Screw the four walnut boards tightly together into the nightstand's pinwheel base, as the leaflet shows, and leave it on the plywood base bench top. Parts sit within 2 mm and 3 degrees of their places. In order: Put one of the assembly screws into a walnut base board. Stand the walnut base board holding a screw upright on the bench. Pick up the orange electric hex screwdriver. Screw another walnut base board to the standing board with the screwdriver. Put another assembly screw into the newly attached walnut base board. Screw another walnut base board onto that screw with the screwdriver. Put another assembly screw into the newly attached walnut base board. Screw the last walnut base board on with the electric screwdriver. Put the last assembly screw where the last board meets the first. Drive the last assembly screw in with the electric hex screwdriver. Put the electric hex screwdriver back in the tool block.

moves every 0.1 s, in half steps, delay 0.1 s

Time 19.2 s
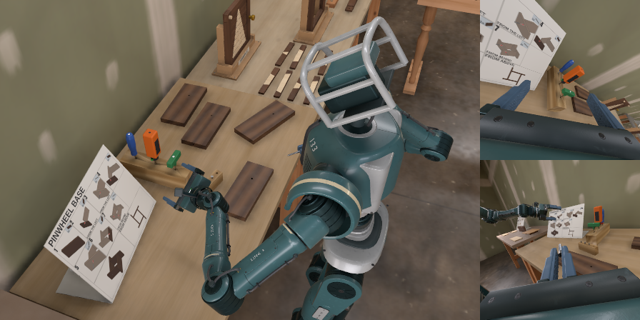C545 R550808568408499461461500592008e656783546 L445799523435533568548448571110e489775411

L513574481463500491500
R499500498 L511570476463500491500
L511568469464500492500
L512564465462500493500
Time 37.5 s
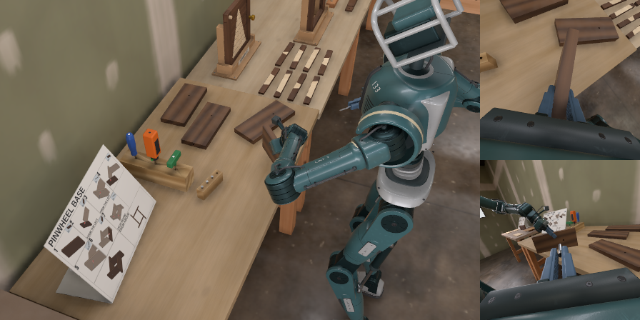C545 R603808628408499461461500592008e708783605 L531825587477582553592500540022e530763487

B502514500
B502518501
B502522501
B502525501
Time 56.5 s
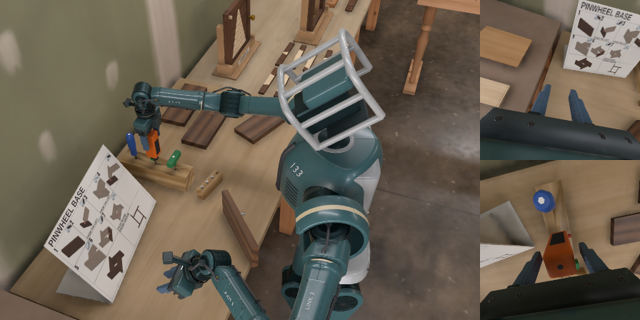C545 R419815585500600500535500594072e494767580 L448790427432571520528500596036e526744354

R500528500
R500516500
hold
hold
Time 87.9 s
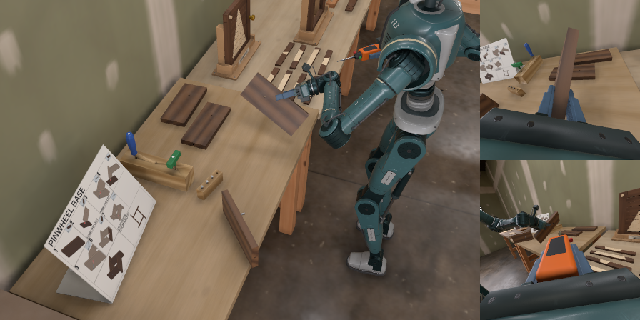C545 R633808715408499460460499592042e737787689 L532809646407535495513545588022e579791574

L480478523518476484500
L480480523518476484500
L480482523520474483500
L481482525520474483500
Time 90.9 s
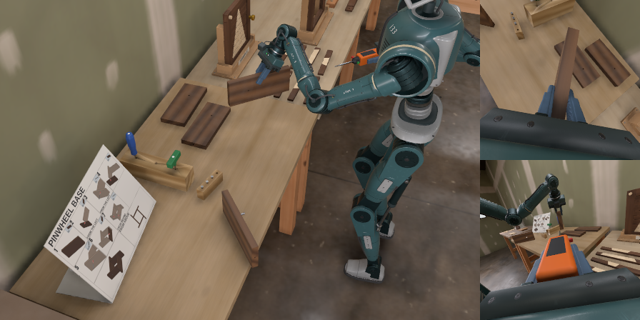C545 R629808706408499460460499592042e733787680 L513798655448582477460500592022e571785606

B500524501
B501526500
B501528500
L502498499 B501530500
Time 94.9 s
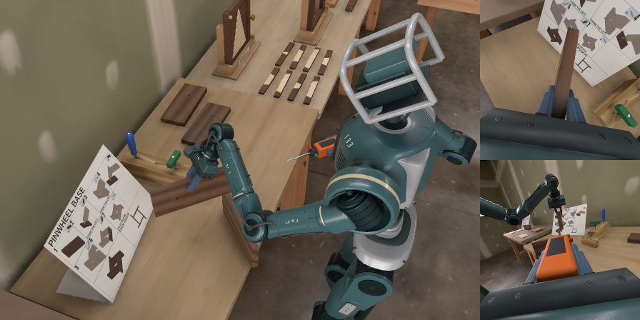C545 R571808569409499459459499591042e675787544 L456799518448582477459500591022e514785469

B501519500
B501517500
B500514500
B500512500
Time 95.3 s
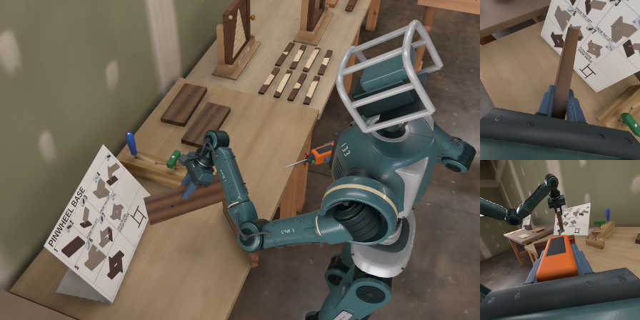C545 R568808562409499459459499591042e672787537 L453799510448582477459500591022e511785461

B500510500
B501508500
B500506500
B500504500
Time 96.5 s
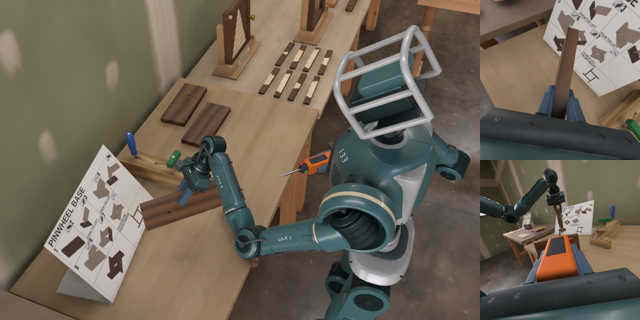C545 R560813554409499459459499591042e666791532 L451799505448582476459500591022e509785456

R443556472
R453546477
R465534484
R482518491
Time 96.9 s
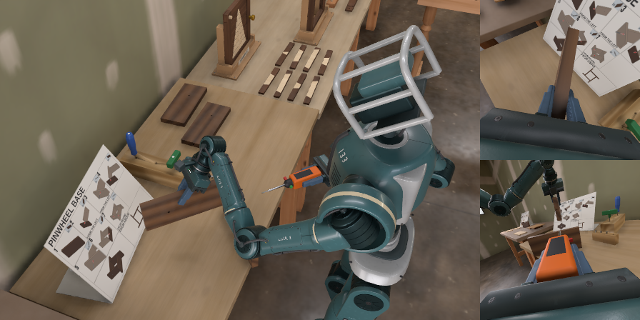C545 R548825549409499459459500591042e657800532 L451799505448582476459500591022e509785456

R494506495
hold
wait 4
R503498501
hold
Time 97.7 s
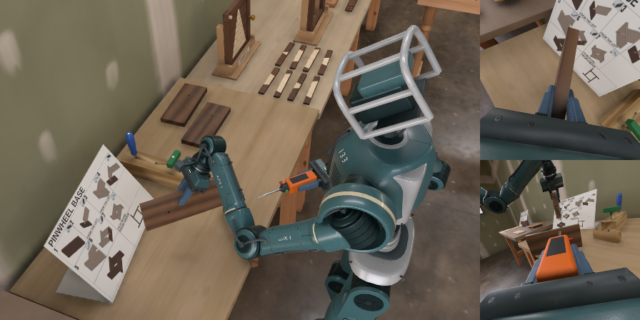C545 R546828547409500459459500591042e655801532 L451799505448582476459500591022e509785456

hold
hold
L503518501
L502542506
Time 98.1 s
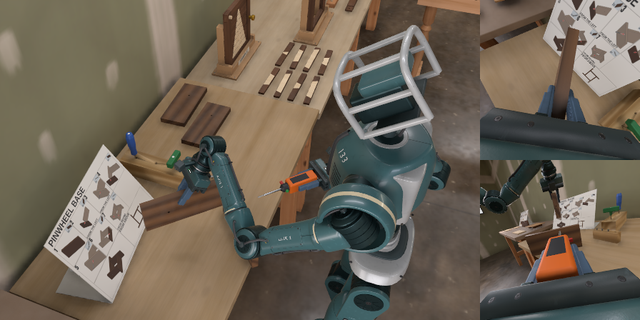C545 R546828547409500459459500591042e655801532 L451800505448582477459500591022e509786456

L502566506500502500500
L503580510
L505588509500502500500
L505584509500502500500
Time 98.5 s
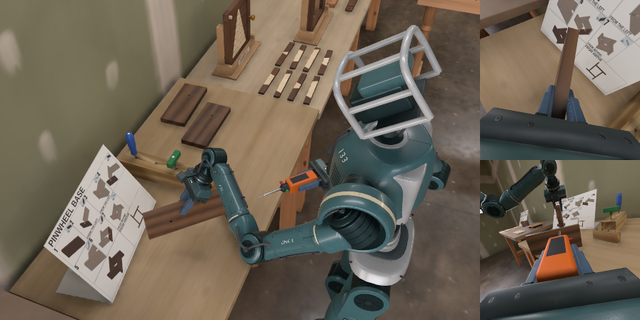C545 R546828547409500459459500591042e656801532 L451816507447582477460500592022e513791455

L502570508
L502552506500502500500
L503526503
L503508501
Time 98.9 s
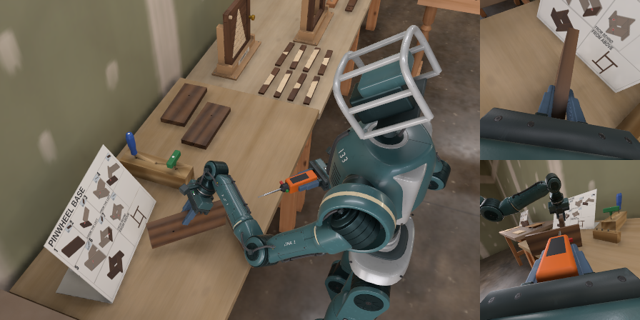C545 R546828547409500459459500591042e656801532 L451828508447582477461500592022e515794455

hold
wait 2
L506504500
L513514500
L519524500501498502500
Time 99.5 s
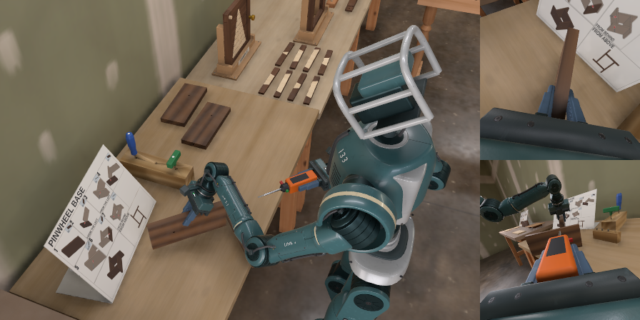C545 R546828547409500459459500591042e655801532 L451829508447582478461500592022e516794455

L520524502
L518524503
L513520502500498500500
L509514501
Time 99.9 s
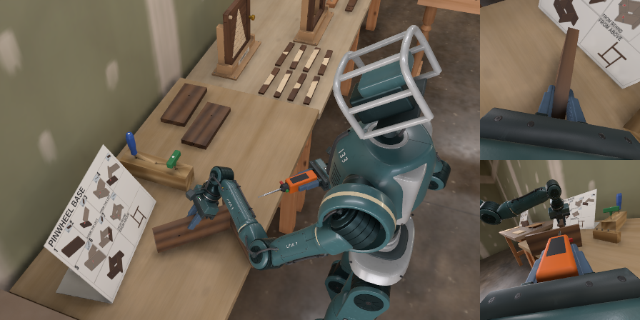C545 R546828547409500459459500591042e655801532 L455835508447581477460500592022e519797454

L507510502
L505508503
L507510502
L507512502
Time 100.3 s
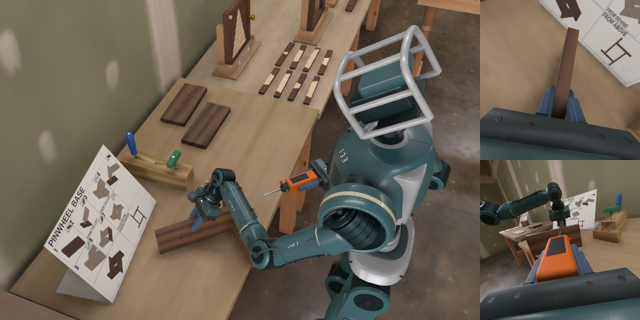C545 R546827547409500459459500591042e655801532 L456837509447582477460500591022e520797455

hold
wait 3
R493514498500502500500
R488530495
R483546493500504500500
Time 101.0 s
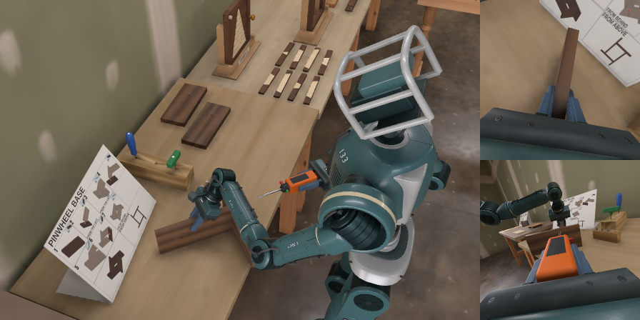C545 R546829547409500459459500591042e655802532 L456837509447582477460500591022e520797455

R481554491
R478550490
R476540491499502498500
R477526493
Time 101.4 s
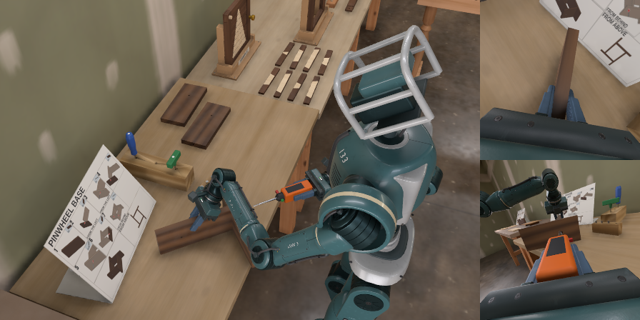C545 R542839545408500461461500592042e649806530 L456837509447582477460500591022e520797455

R481516493
R488506495
hold
hold
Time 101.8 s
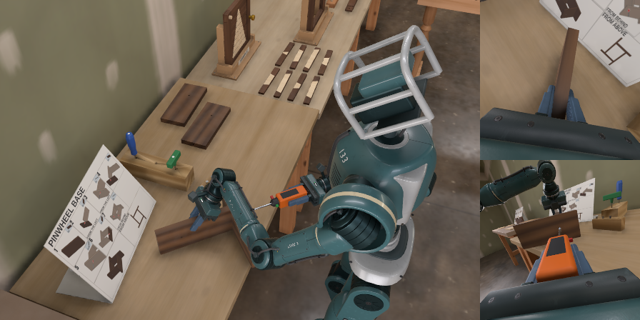C545 R538843544408501462462500592042e645808530 L456837509447582477460500591022e520797455

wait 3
R500500500
R499502503
hold
hold
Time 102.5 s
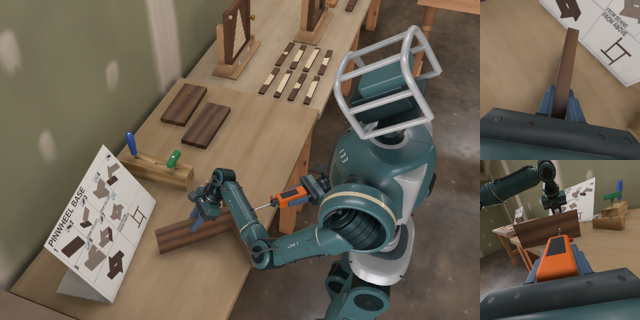C545 R538844544408501462462500592042e645808530 L456837509447582477460500591022e520797455

hold
R496500499
R493502498
R491502497
R490500495
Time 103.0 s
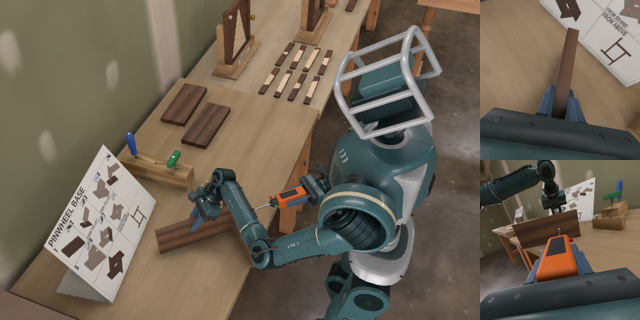C545 R537844544408501462462500592042e644808530 L456837509447582477460500591022e520797455

R490500495
R491500497
R491498499
R491498499
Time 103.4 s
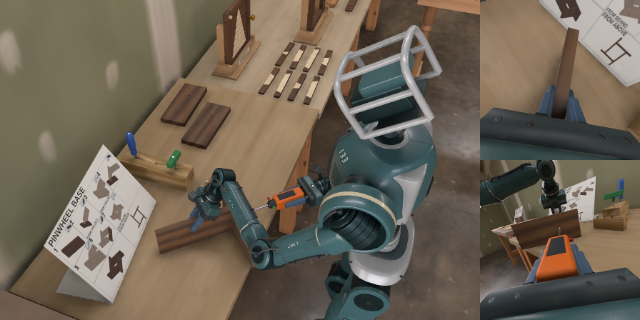C545 R535844543408501462462500592042e643809530 L456837509447582477460500591022e520797455

R491498497
R491496497
R491496497 L507512502502500499500
R488496495 L509512503
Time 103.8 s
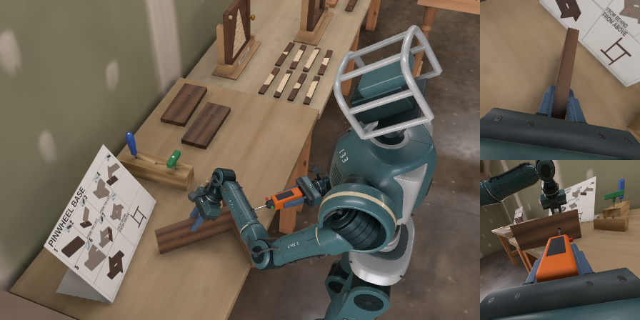C545 R534844542408500462462501592042e642809530 L456837509447582477460500591022e520797455

R488498495501500502500 L512512505
R486498494 L514512506503500497500
R483498493 L517512507
R481498491 L519512509
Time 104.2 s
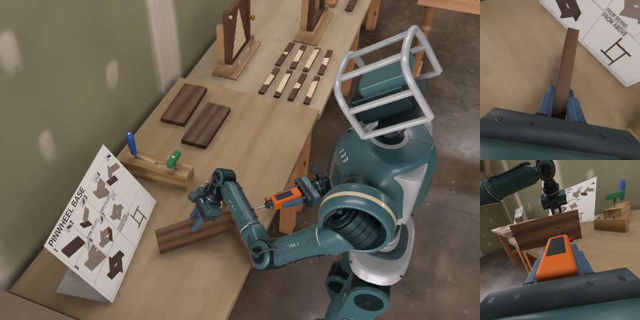C545 R533844542408500462462499592042e642809530 L456837509447582477460499591022e520798454

R480496490
R478496490
hold
R478498490
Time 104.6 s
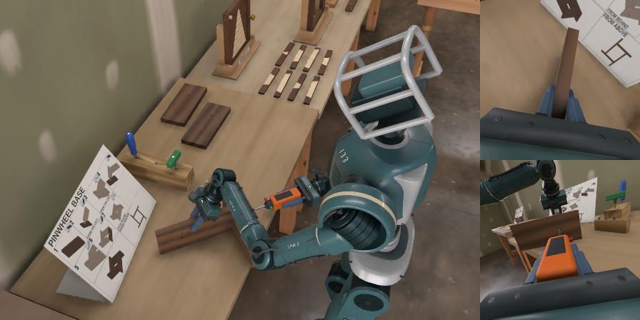C545 R532844542408500461461499592042e641810530 L456837508447581477459499591022e520798455

R478498490 L520512510505502496500
R478498490
R478498490
R476498491
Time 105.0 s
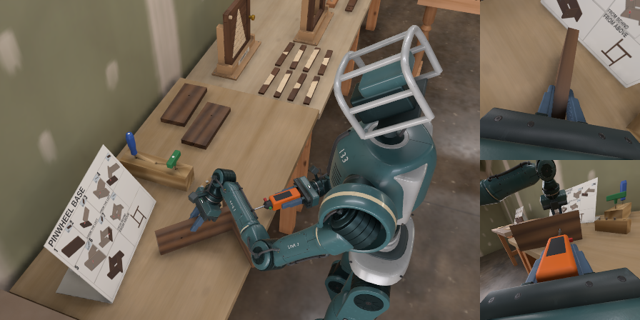C545 R532844542408500461461499592042e641810530 L456837508447581477459499591022e520798454

hold
R476498491
hold
R476498491
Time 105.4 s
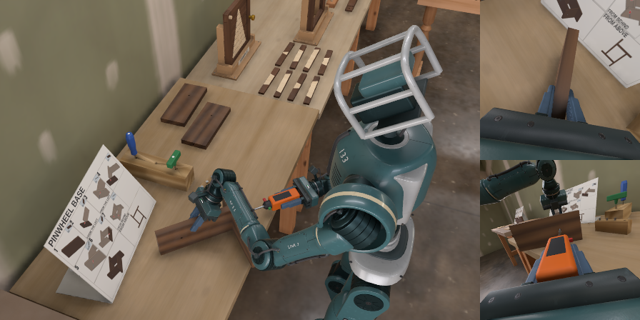C545 R531844542408500461461498592042e640810530 L456837508447581477459499591022e520798454

R476498491
R476498491
R476498489 L520512510506504498500
hold
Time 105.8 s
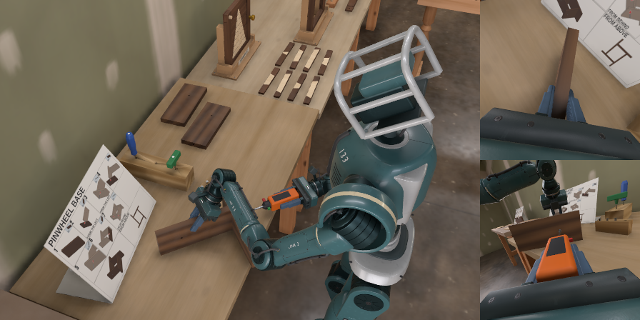C545 R531844541408499461461498592042e640810530 L456837508447581477458499591022e520798454

R476498489
L518512511505504496500
R476498491
hold
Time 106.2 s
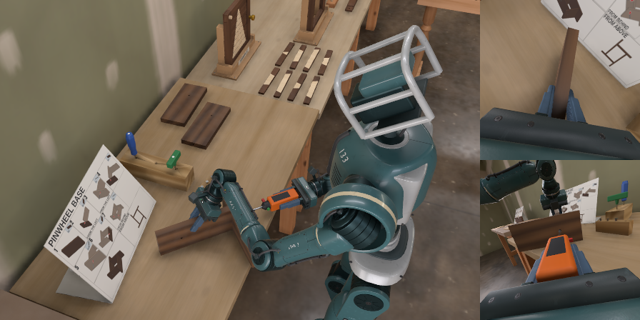C545 R530844541408499461461498592042e640810530 L456837508447581477458498591022e520798454

hold
hold
R481498491
R479498492
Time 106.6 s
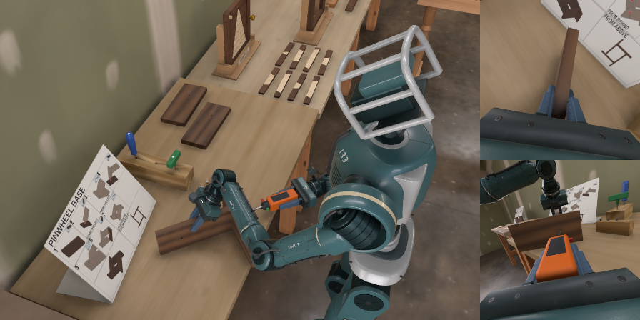C545 R530844541408499461461498592042e639810530 L456837508447581477458498591022e520798454

R479498492
R478498490
R478498490
R478498490
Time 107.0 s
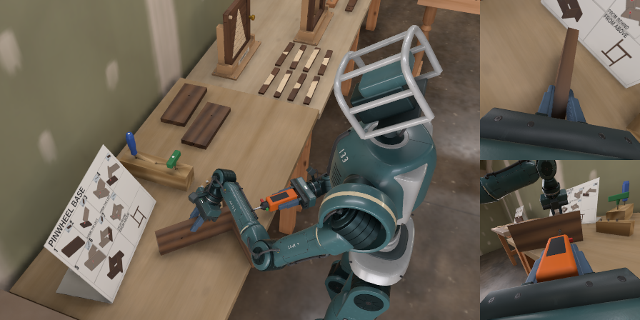C545 R529844541408500461461497592042e639811530 L456837508447581477458499591022e520798454

R478498490
R476498491
R476498491
R476498491
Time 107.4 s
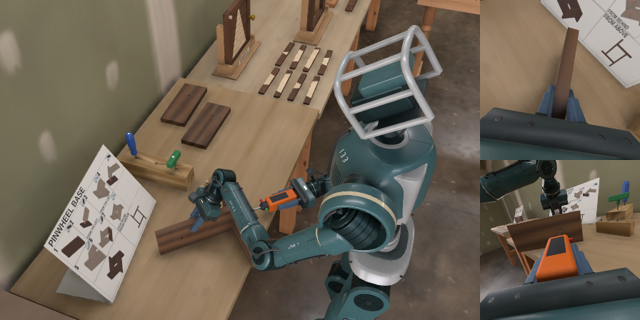C545 R528844540408500461461497592042e639811530 L456837508447581477458499591022e520798454

R476498489
hold
R476498489
R476498489
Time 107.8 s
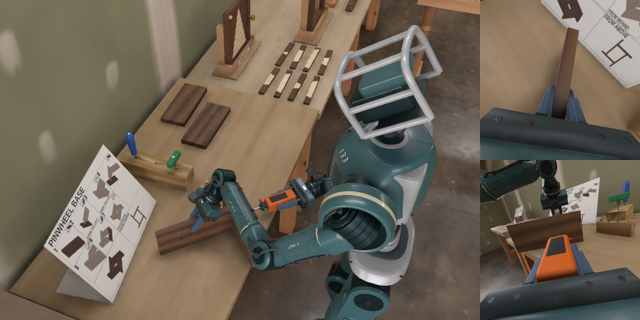C545 R528844540408499461461497592042e638811530 L456837508447581477458499591022e520798454

R476498489
R474498489 L521512512
hold
R474498489
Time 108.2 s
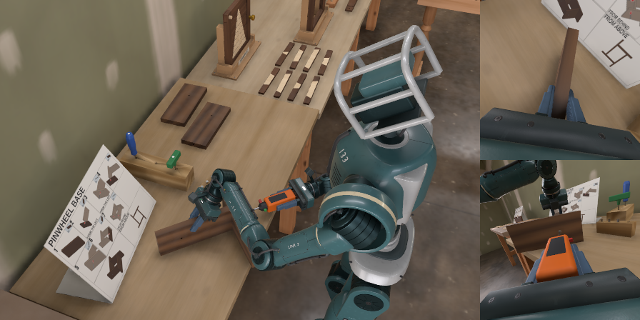C545 R527844540408499461461497592042e638811530 L456837508447581476458499591022e520798454

hold
R474498489
hold
hold
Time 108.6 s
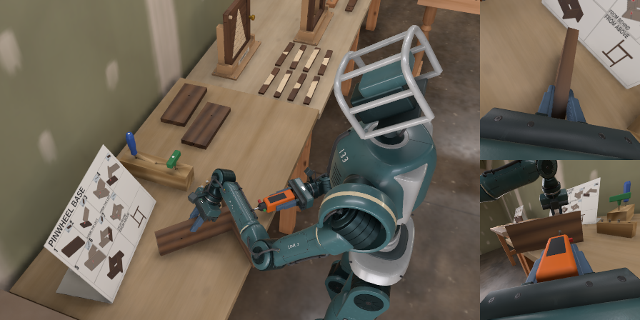C545 R527844540408499461461496592042e637811530 L456837508447582476458499591022e520798454

hold
R483498493492502494500 L517512514506504498500
R490498495494502495500 L514512512504504499500
R494498495497502497500 L509512510502504499500
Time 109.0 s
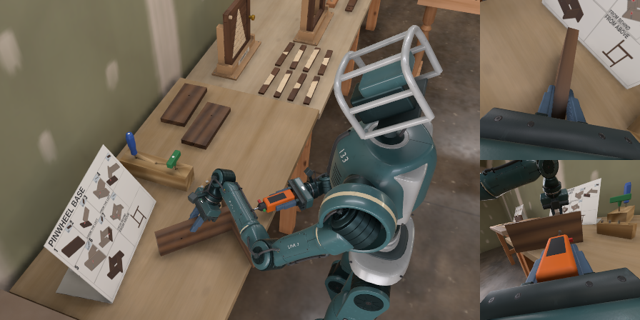C545 R527843540408500461461494592042e638811530 L456837508447582476458499591022e520798454

R495500497497502499500 L507512508500504500500
R497500499
R498500501500500500500 L506512506
R503498503
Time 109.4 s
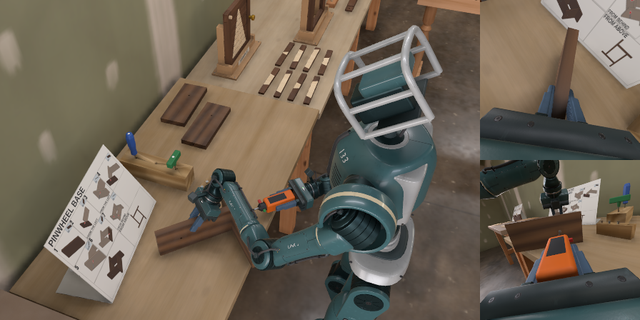C545 R527843539408500462462493592042e638811530 L456837508447581477459499591022e520797455

R506500505
R513500507497500499500
R519500509
R531500513
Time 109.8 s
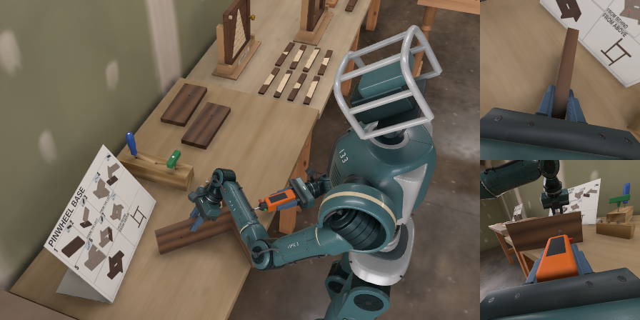C545 R528843540408500461461494592042e639811530 L456837509447581477459499591022e520797455

R546498519 L506512505500502500500
R563490528498500501500 L509510508500508500500
R575480533e549472497 L514510512502516499500
R577460532497500499500 L517508515502524499500
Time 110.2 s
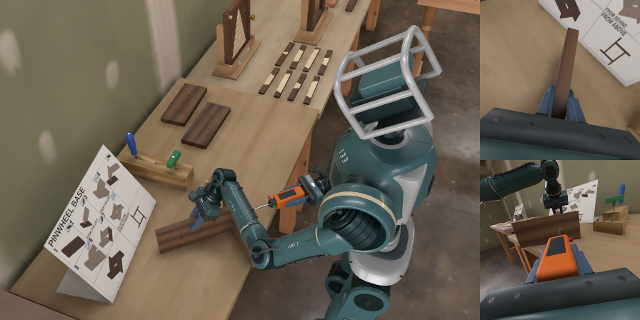C545 R540842545408501462462495592042e648806530 L457837510446581479463499593022e520798454

R572438528 L519506519502530499500
R567424527496500499500 L521506521502534499500
R565420528 L524504522502534499500
R563422526496500501500 L525502519502534499500
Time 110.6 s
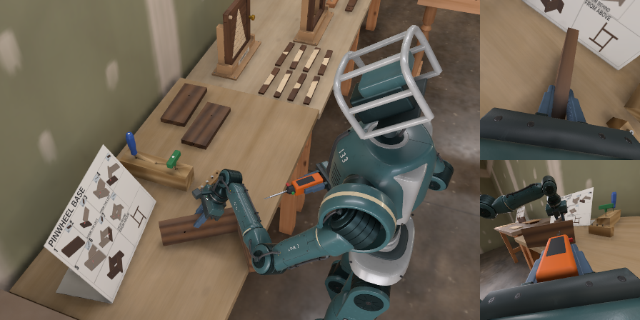C545 R555829552408501462462497592042e662796531 L460837514443581490482500598022e520800450

R558426524496500501500 L527500519502536499500
R548438519496500501500 L530500516502536499500
R538454513 L531500513502534499500
R521474506498500501500 L531500511502532499500e507510470
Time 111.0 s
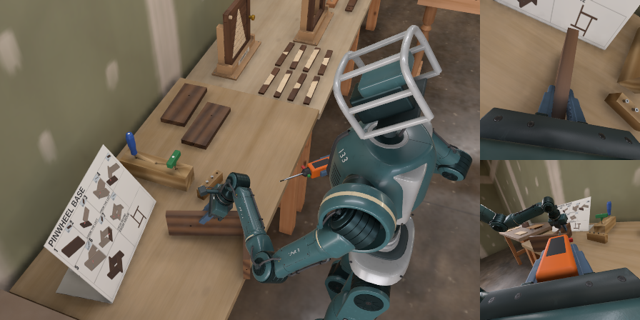C545 R566816556408501462462499592042e669788530 L465837517442581502504500600022e521801445

L531500511502534499500
L530500509502534499500
R498500501 L532500507502534499500
L533500504502534499500
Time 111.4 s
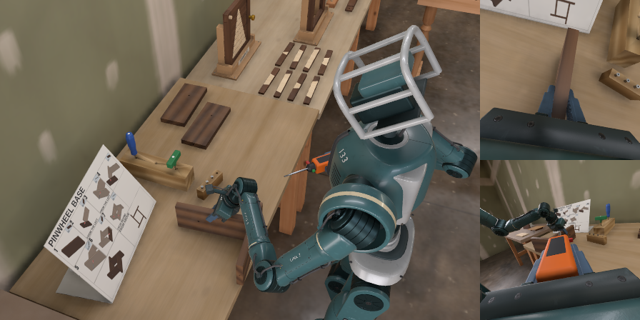C545 R568813557408500462462500592042e670786530 L473837520445581518531500595022e521802437

L534498502502534499500
L534498500502534499500
L533498498502534499500
L532498496502532499500
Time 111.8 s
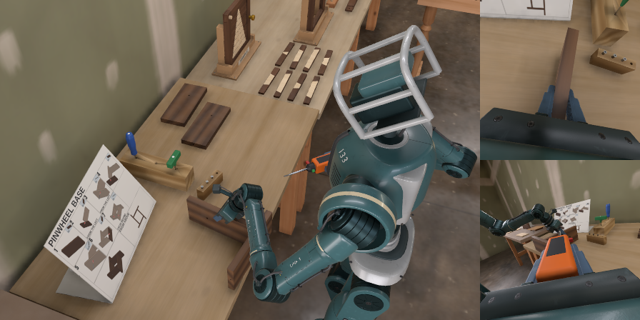C545 R568813557408500462462500592042e670786530 L480837520451582530553500585022e521801429

L534498494502532499500
L536498493502534499500
L535498491502534499500
L534498487502534499500
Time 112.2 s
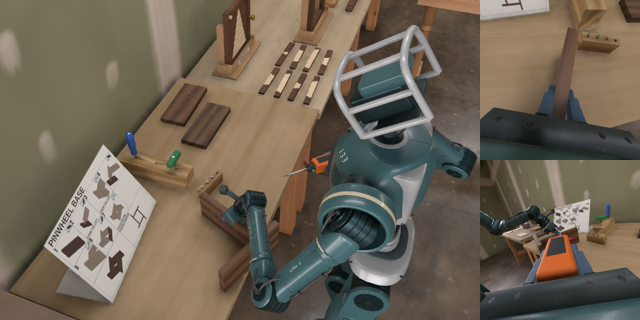C545 R568813557408500462462500592042e670786530 L487837519460582541572500569022e519799421

L533498485504534499500e500488460
L531498484504532499500
L529498487504530499500
L524498488504524499500
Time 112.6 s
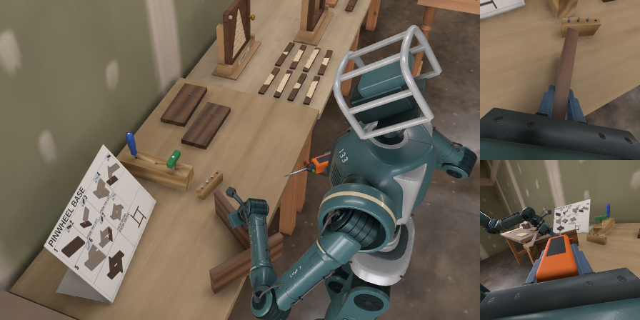C545 R568813557408500462462500592042e670786530 L494837516470582549586501551022e519796414

L516498491501518497500
L509498495501512497500
hold
hold
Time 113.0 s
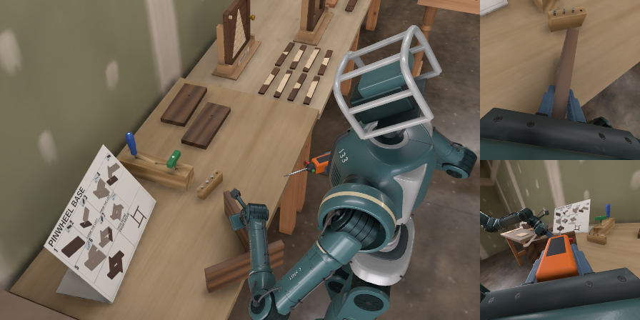C545 R568813557408500462462500592042e670786530 L497837514476582552591500541022e518794411

hold
L500500500502500499510
L500500500502500499508
L502502499501502497500
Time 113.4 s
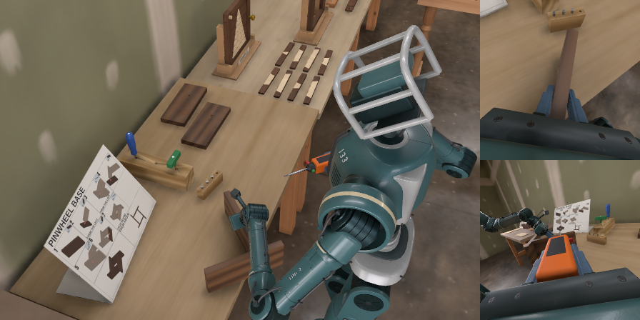C545 R568813557408500462462500592042e670786530 L496837514476581553591501541031e518794411

hold
hold
hold
L501494497
L501480496
